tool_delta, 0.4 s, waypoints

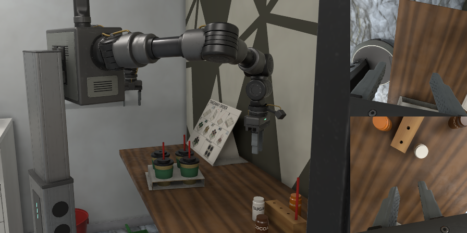R 277 376 1292, 0 100 1, -53 0 -85, 30. L -232 330 2010, 0 100 0, 98 0 22, 70. Base. Camera 614, 0 20 98, 100 1 0

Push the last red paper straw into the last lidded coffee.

R647577499500501500500 L500500500500500500500 B500500500
